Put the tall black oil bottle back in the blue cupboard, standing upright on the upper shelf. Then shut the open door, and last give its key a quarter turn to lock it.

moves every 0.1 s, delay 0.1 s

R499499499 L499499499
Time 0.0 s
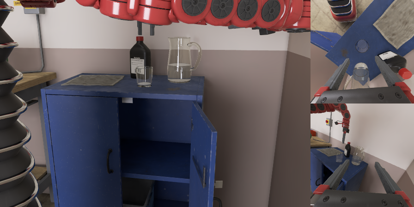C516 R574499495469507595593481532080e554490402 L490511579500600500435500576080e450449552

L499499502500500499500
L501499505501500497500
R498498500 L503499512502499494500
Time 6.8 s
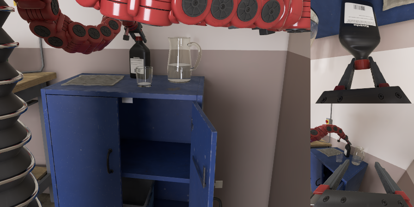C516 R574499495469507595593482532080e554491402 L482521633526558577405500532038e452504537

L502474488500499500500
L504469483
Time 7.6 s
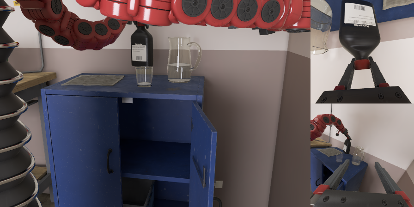C516 R574499495469507595593482532080e553490402 L485503620524557579404500529038e463495528

L512474457500497500500
L511477456500497500500
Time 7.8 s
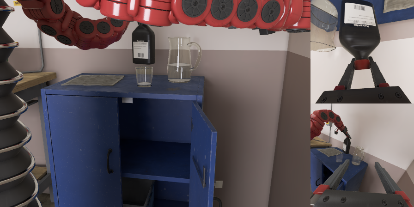C516 R574499495469507595593482532080e553491402 L488498612522557579404500527038e468491521

L512481455500496500500
L511484454500496500500
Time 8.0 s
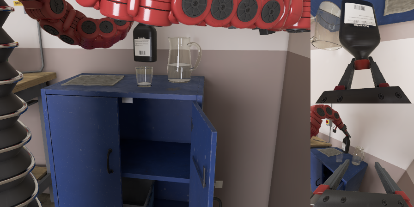C516 R574499495469507595593482532080e553491402 L490494602521557579403500525038e473489514

L512486453500497500500
L511490452500497501500
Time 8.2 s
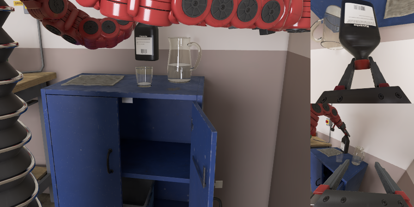C516 R574499495469507595593482532080e553491402 L492491594519557580403501523038e477488507

Re503501502 L510494451500497500500e518499455
L510499451500497501500e516500453
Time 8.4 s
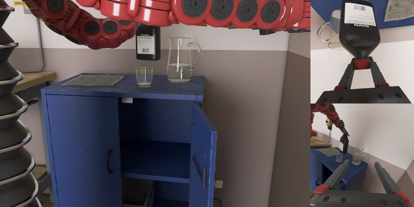C516 R574499495469507595593482532080e553491402 L494490586518557580402501522038e481487499

L509502451500497501500
L508505452500497501500
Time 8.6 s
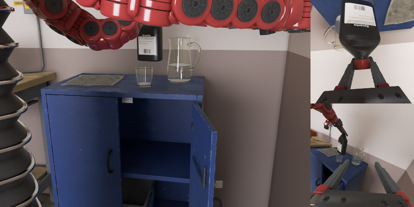C516 R574499495469507595593482532080e553491402 L496491577517557580402500520038e483487490

L508507452500497500500
L507511453
